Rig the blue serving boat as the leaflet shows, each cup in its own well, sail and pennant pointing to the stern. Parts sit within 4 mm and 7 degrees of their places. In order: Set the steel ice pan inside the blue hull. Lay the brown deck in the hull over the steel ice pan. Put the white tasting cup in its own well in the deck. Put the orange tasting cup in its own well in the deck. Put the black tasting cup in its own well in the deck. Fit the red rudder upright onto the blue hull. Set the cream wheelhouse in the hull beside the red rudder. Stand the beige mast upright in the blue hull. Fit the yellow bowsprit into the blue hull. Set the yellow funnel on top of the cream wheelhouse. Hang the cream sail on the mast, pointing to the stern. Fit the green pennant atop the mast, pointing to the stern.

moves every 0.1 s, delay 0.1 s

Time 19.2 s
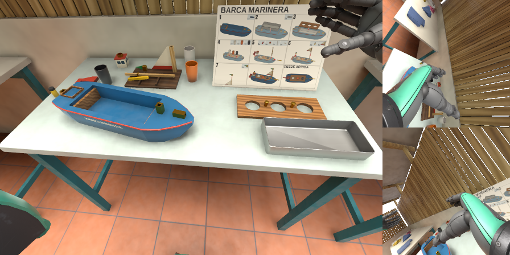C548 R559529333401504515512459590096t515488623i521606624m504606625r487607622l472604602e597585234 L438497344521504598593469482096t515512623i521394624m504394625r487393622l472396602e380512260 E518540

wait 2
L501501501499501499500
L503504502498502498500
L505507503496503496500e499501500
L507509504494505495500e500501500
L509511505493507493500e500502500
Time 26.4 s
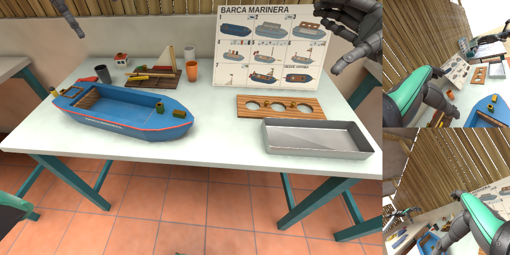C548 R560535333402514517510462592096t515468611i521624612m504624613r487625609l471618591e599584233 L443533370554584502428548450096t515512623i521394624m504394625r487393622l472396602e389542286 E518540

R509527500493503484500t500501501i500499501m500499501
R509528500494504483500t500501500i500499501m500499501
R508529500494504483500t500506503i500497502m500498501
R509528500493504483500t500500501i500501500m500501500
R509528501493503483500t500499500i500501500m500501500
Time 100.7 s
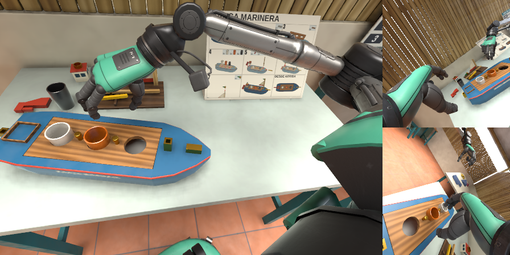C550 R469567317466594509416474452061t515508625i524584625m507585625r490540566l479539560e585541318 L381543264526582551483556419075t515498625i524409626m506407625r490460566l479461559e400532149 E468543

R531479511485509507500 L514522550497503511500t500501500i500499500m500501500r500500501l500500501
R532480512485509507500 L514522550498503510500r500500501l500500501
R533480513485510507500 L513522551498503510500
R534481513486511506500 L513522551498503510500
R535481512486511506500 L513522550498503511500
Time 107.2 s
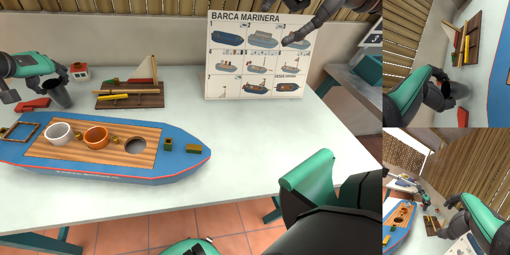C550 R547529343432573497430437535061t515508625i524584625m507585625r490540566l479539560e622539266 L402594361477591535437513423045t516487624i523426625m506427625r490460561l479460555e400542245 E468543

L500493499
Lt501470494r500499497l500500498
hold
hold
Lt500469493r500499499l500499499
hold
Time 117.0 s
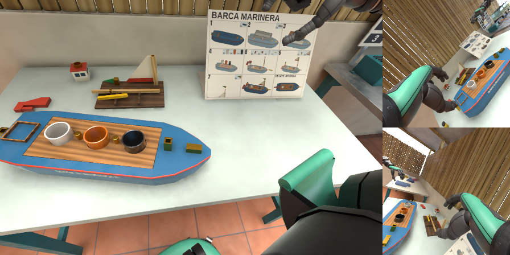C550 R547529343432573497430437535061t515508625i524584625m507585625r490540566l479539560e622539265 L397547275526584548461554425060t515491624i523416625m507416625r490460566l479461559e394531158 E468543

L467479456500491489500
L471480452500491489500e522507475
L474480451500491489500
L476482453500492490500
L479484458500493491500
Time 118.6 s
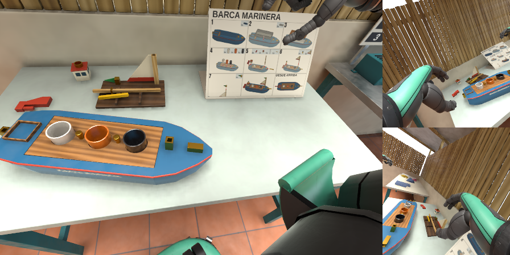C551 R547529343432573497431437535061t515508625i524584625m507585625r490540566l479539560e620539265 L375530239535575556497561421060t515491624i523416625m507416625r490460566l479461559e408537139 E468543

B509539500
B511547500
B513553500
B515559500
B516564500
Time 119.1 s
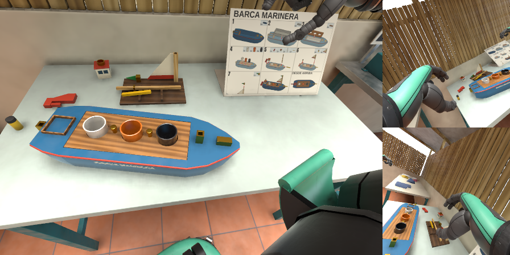C550 R547529343432573497431437535061t515508625i524584625m507585625r490540566l479539560e622539265 L375530239535575556498561421060t515491624i523416625m507416625r490460566l479461559e410537140 E468543

B517568500
B517570500
B517571500
B517571500
B517570500
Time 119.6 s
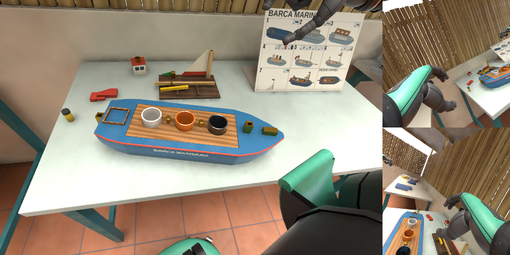C550 R548529343432573497430437535061t515508625i524584625m507585625r490540566l479539560e622539265 L375531239536574556498561421060t515491624i523416625m507416625r490460566l479461559e411537140 E468543

B516567500
B515563500
B514557500
B513551500
B511544500
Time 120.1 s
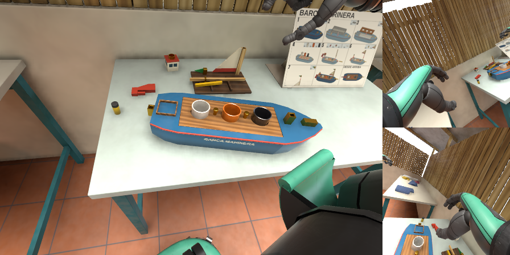C550 R548529343432574497430437535061t515508625i524584625m507585625r490540566l479539560e623539266 L375531239536574557498561421060t515491624i523416625m507416625r490460566l479461559e411537140 E468543

B509537500
B507528500
B505519500
B502509500
hold
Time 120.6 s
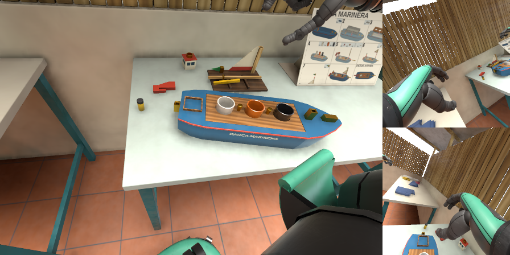C550 R548528343432574497430437535061t515508625i524584625m507585625r490540566l479539560e623539266 L375531239536574557498561421060t515491624i523416625m507416625r490460566l479461559e412537140 E468543

hold
hold
hold
hold
hold
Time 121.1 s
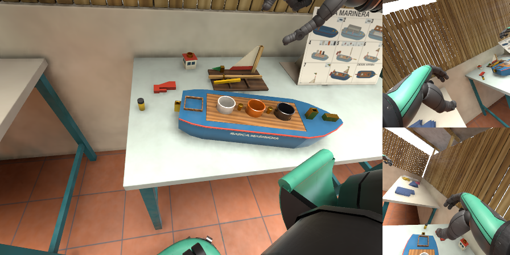C550 R548529343432573497430437535061t515508625i524584625m507585625r490540566l479539560e622539265 L375530239536575556498561421060t515491624i523416625m507416625r490460566l479461559e411537140 E468543

hold
hold
Rt500499500i499502501m499498499
Rt500494500i498508501m499485494
Rt500486500i495513500m498468477
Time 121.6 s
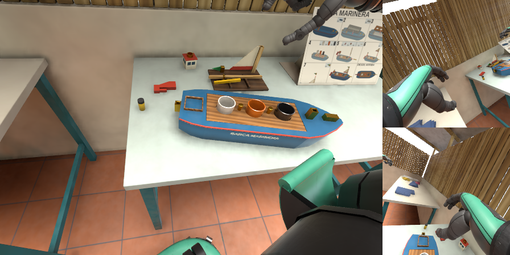C550 R548529343432573497430437535061t515508625i523586626m506583625r490540566l479539560e622539265 L375531239536574556498561421060t515491624i523416625m507416625r490460566l479461559e411537140 E468543

Rt500482499i494515499m500464460
Rt500485498i494513498m501475458
Ri496508498
hold
Rm500500496
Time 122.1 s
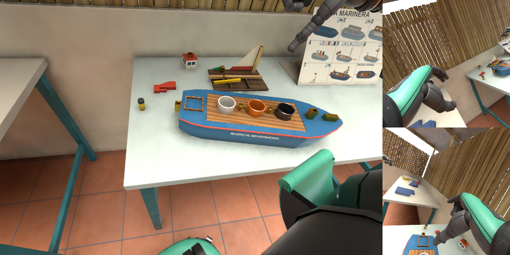C550 R548529343432573497430437535071t515488623i515605624m506543577r490540566l479539560e622539265 L375531239536574556498561421060t515491624i523416625m507416625r490460566l479461559e411537140 E468543

Rt500501500i500499500
R495504503500502498500t500506502i500493502
R488510506501505495500t500512501i500489501
R479518511501509492500t500515501i500485501
R473523514501512489500i500488500
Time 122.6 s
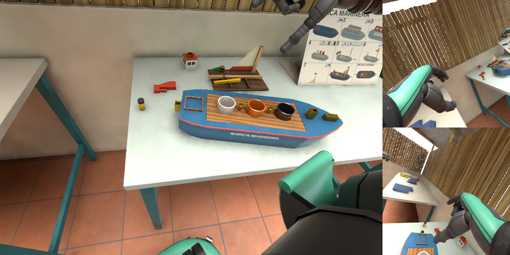C550 R544532345436576500429440538059t515496625i515596625m506544574r490540566l479539560e622538266 L375531239536574556498561421060t515491624i523416625m507416625r490460566l479461559e411537140 E468543

R469526516501514488500t500510500i500490500
R468526517502514487500t500505500i500495500
R468527517502514487500t500505500i500496500
R468527517502514487500t500505500i500495500
R468528517502515487500t500499500i500499500
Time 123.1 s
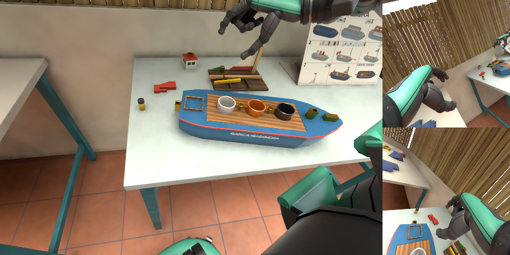C550 R529546354456589514428456554040t515509625i515584625m506544574r490540566l479539560e621530271 L375531239536574556498561421060t515491624i523416625m507416625r490460566l479461559e411537140 E468543

R467527517502514487500t500501500i500498500
R467527517502514488500i500502500
R467527518502515488500
R468527518502515487500
R468527519503515487500
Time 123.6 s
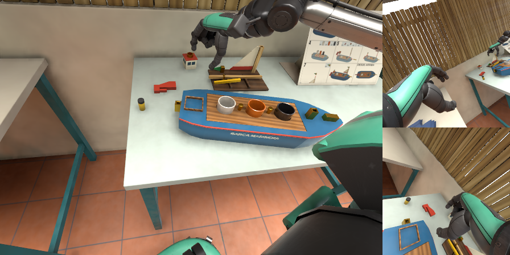C550 R514561363482596523435471571038t515510625i515583625m506544574r490540566l479539560e613528291 L375531239536575556498561421060t515491624i523416625m507416625r490460566l479461559e411537140 E468543

R467527519503515487500
R467528518502515487500e449522546
R467529518502515487500e445519541
R467528519502514487500
R467529519502514486500
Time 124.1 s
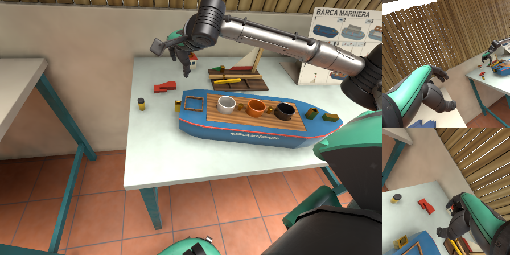C551 R498576373510596526450483585038t515510625i515583625m506544574r490540566l479539560e591539315 L375530239536575556498561421060t515491624i523416625m507416625r490460566l479461559e411537140 E468543

R467528519502515486500
R467529518502515487500
R467529519502514487500
R468529519502513487500
R469528518502513487500
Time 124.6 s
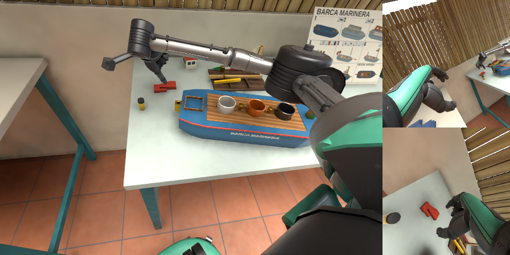C551 R483591383538590520469492595038t515510625i515583625m506544574r490540566l479539560e558547326 L375530239536575556498561421060t515491624i523416625m507416625r490460566l479461559e411537140 E468543

R475523515502511489500
R481517511502509492500
R490509506502505495500
R496504502
hold
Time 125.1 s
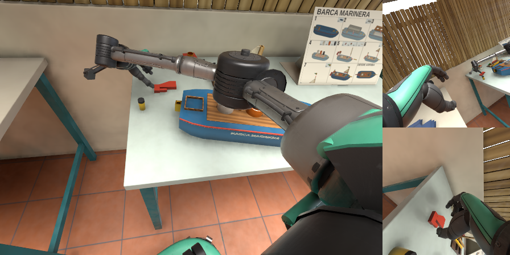C551 R473600388554583515483494598038t515510625i515583625m506544574r490540566l479539560e530550323 L375530239536574556498561421060t515491624i523416625m507416625r490460566l479461559e411537140 E468543

hold
hold
hold
R503508500
R505516499500500501500
R505520500e503505499
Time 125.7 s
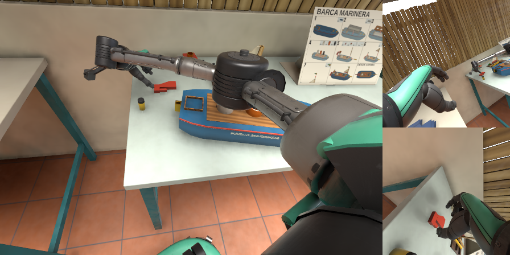C551 R473601389554583515483493598038t515510625i515583625m506544574r490540566l479539560e529551323 L375530239536574556498561421060t515491624i523416625m507416625r490460566l479461559e411537140 E468543

R504518501
R503515501
R503514500
R502508501
R501503501
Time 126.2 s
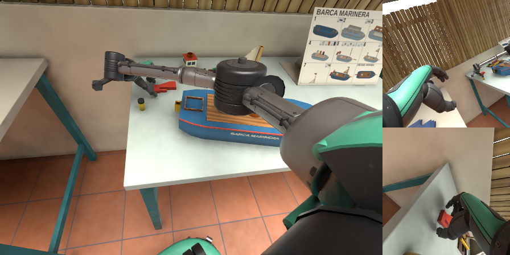C550 R476611389553583515483493598038t515510625i515583625m506544574r490540566l479539560e530554322 L375531239536574556498561421060t515491624i523416625m507416625r490460566l479461559e411537140 E468543

hold
hold
Rt501505500i500495500
hold
Ri500495500
Rt501504500i500495500
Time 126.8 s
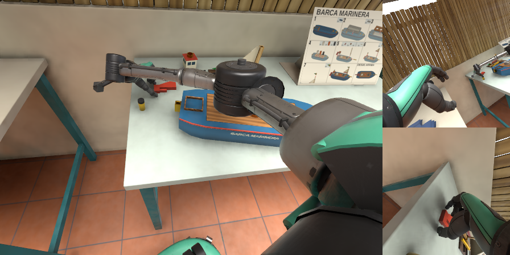C550 R475611389553583515483493598033t514513625i515579625m506544574r490540566l479539560e530554322 L375531239536574556498561421060t515491624i523416625m507416625r490460566l479461559e411537140 E468543

Ri500495500
Rt501504500i500495500
Rt501504500i500495500
Rt501505500i500495500
Rt500504500i499495500
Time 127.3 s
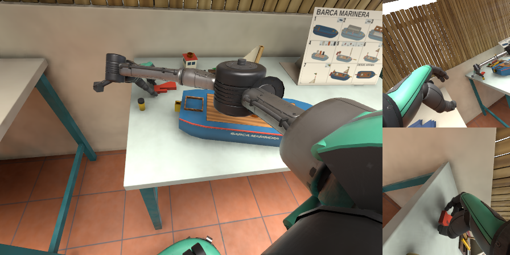C550 R475611389553583515483493598025t515518624i515573625m506544574r490540566l479539560e530554322 L375531239536574556498561421060t515491624i523416625m507416625r490460566l479461559e411537140 E468543

Rt500505500i499495500
Rt500501500i500499500
Rt501511498i502489497m500500499r500501499l500501499
Rt502521494i503479493m500500497r500500497l501500497
Rt503529491i504472490
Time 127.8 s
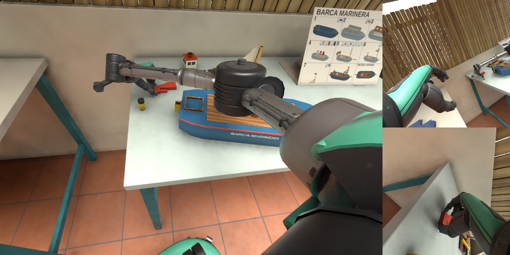C550 R476611389553583515483493598021t515521624i515569625m506544574r490540565l478539559e530554322 L375531239536574556498561421060t515491624i523416625m507416625r490460566l479461559e411537140 E468543

R500496500m500500497r500500497l501501497
R500488500m500500497r500500497l501501497
R500482500t502528491i504473490m500500497r500500497
R500481499m500500497r500500497l500500498
R500486499
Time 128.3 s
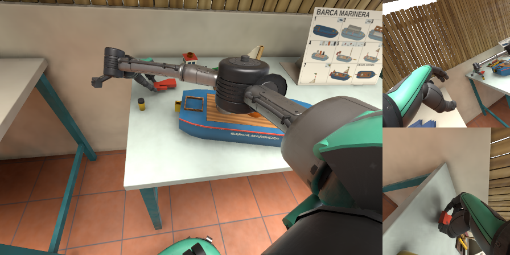C550 R475606389553583515483493598019t515522624i515569625m506544569r490540561l479540555e531553322 L375531239536574556498561421060t515491624i523416625m507416625r490460566l479461559e411537140 E468543

Rm500500497r500501497l500500498
hold
Rm500500497l500501498
hold
Rm500501498r500501499
hold
Rm500501499l500501499
Rr499501499
R502497498498498502500
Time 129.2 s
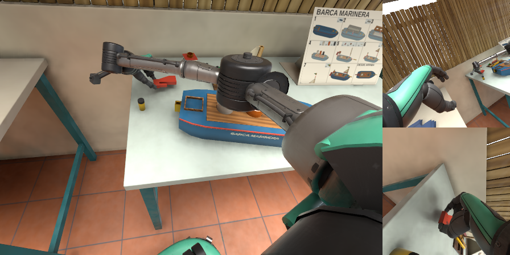C550 R475604389553583515483493598020t515522624i515568625m506545563r490541557l478541551e531552323 L375531239536574556498561421060t515491624i523416625m507416625r490460566l479461559e411537140 E468543

R505493494494495506500
R508490491490492509500
R509489489488490511500
R508488489487489511500
R508488489487489511500e534494503
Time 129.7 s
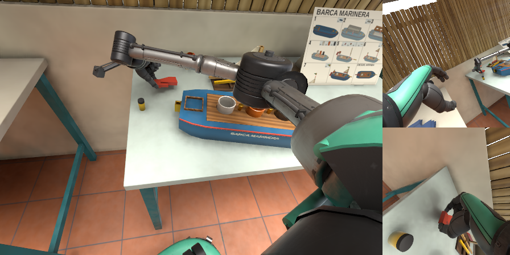C550 R477601385542590510473502596020t515522624i515568625m506545563r490542556l478542551e543551325 L375531239536574556498561421060t515491624i523416625m507416625r490460566l479461559e411537140 E468543

R508489489487489511500
R508489489487490511500
R508489489487490511500
R508488490487489511500
R509489490487489511500
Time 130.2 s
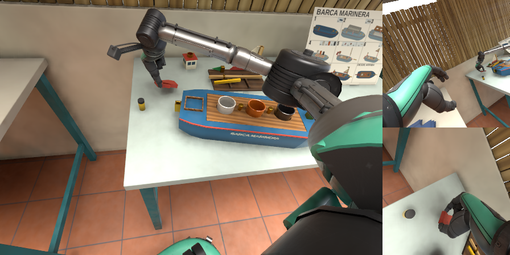C550 R481594379521598494451515586020t515522624i515568625m506545563r490542556l478542551e561549325 L375531239536574556498561421060t515491624i523416625m507416625r490460566l479461559e411537140 E468543

R509490489487490511500
R508490489487490512500
R508490490487489511500
R508490490487489511500
R508490490487490511500
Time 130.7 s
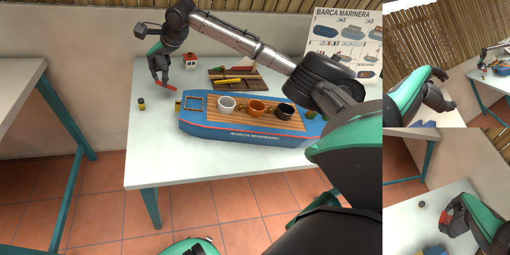C550 R484589373506597477434521572020t515522624i515568625m506545563r490542556l478542551e569549323 L375531239536574556498561421060t515491624i523416625m507416625r490460566l479461559e411537140 E468543

R508490490487490511500
R508490490487489511500
R507491489487489511500t501528491r500501500
R507491490487490511500
R507491490488490511500
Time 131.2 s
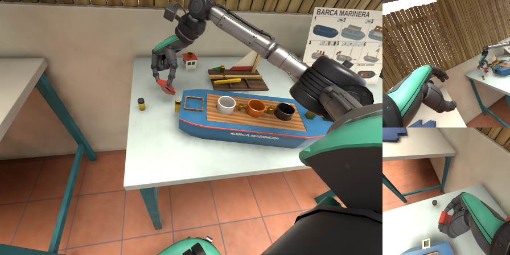C550 R487584367493590456418520553020t515522624i515568625m506545563r490542556l478542551e573550322 L375531239536574556498561421060t515491624i523416625m507416625r490460566l479461559e411537140 E468543

R507491490488489511500
R507491489487489511500
R506490489487489511500
R506491489487490510500e494503501
R507491490487490510500e493502502
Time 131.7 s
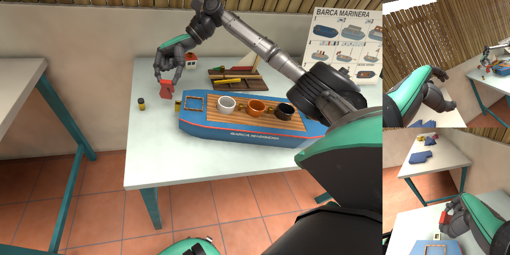C550 R490579360487576436406511533020t513522624i515569625m506545563r490543556l478542551e572553321 L375531239536574556498561421060t515491624i523416625m507416625r490460566l479461559e411537140 E468543

R507493490488489510500
R507497490489490510500
R506504492491492508500
R505511495494496504500
R503512498
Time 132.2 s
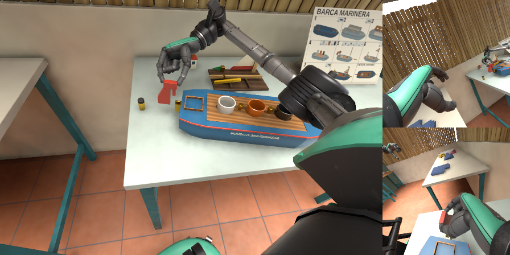C551 R494576355487559420401498514020t513522624i515569625m506545563r490543556l478542551e568557321 L375530239536574556498561421060t515491624i523416625m507416625r490460566l479461559e411537140 E468543

hold
R500502500500499500500
hold
hold
hold
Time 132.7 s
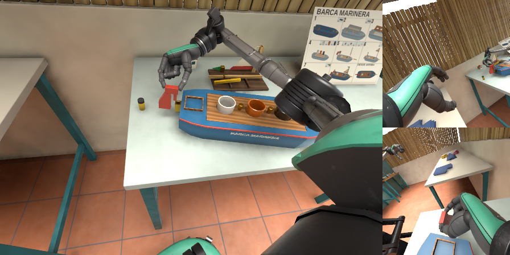C551 R495579354488557419401498513020t513522624i515569625m506545563r490543556l478542551e568557321 L375530239536574556498561421060t515491624i523416625m507416625r490460566l479461559e411537140 E468543

R503501500499501499500
R505503501498502498500
R505504501498502498500t504528492
R505505501498502498500
R503506501
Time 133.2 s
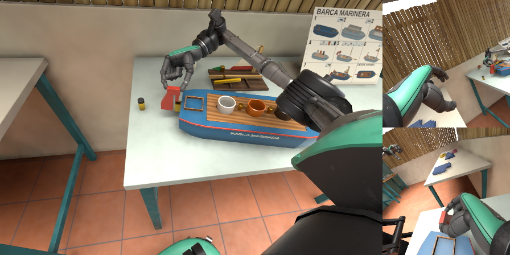C551 R496580355487556418401501516020t514522624i515568625m506545563r490543556l478542551e568558321 L375530239536574556498561421060t515491624i523416625m507416625r490460566l479461559e411537140 E468543

R501506501
R500507500
R500509499
R500510499
R500511500
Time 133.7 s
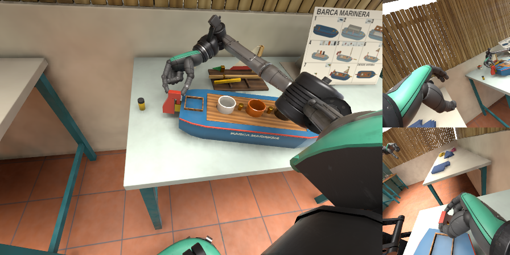C551 R497584355487555418401501516020t514522624i515568625m506545563r490543556l478542551e568559320 L375530239536574556498561421060t515491624i523416625m507416625r490460566l479461559e411537140 E468543

R500511500
R500511500
hold
R501502500
hold
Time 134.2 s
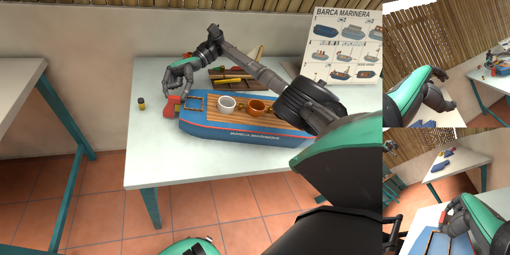C551 R497589355487555418401501516020t515522624i515568625m506545563r490543556l478542551e567560320 L375530239536574556498561421060t515491624i523416625m507416625r490460566l479461559e411537140 E468543

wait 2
Rt501515497i503486497
Rt499500500i500499500
Rt500499500i500501500
Rt500499500i499501500
Rt500498500i500501500
Rt500497500i500502500
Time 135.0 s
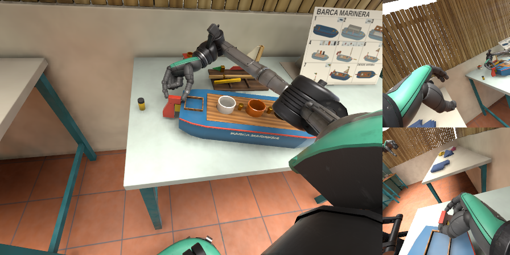C551 R497589355487555418401501516023t515520624i515571625m506545563r490543556l478542551e567560320 L375530239536574556498561421060t515491624i523416625m507416625r490460566l479461559e411537140 E468543

Rt500495500i500506500m500499504r500499502l500499503
Rt500497500i500506500m500500506r500498506
Ri500504500m500500506r500499505l501498506
Rm500500506r500499503l500499504
Rm500499505r500500502l500500503
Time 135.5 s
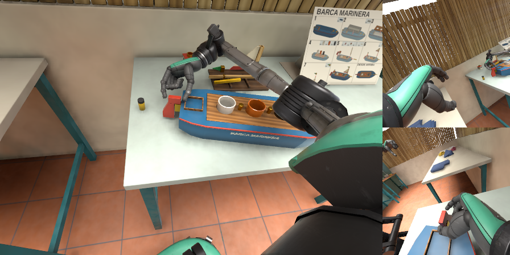C551 R497589355487555418401501516030t514516624i515577625m506545569r490541561l478540555e567560320 L375530239536574556498561421060t515491624i523416625m507416625r490460566l479461559e411537140 E468543

Rm500499504r500500502l500500502
R500496502t501501500r500500502
R500491505m500500501r500500502
R501485507m500500501r500500502l501500501
R501481509
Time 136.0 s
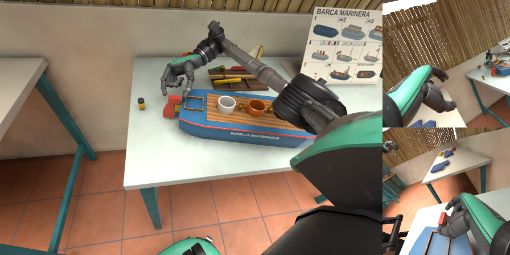C551 R497587356487555418401501517029t515516624i515577625m506543574r490541564l478540558e567560321 L375530239536574556498561421060t515491624i523416625m507416625r490460566l479461559e411537140 E468543

R501480509
R501484507r500499501l500499501
R501490505
hold
hold
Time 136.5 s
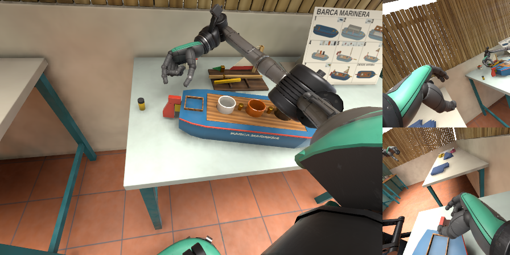C551 R498579360487555418401501516029t515516624i515577625m506543574r490540566l478539560e564556323 L375530239536574556498561421060t515491624i523416625m507416625r490460566l479461559e411537140 E468543

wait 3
Rt500499500i501501500
Rt500493501i501508501m499501509
Rt500483501i504517501m498514535
Rt500476499i507524499m499537547
Rt500478498i506517499m499558539
Ri505510499m502544518
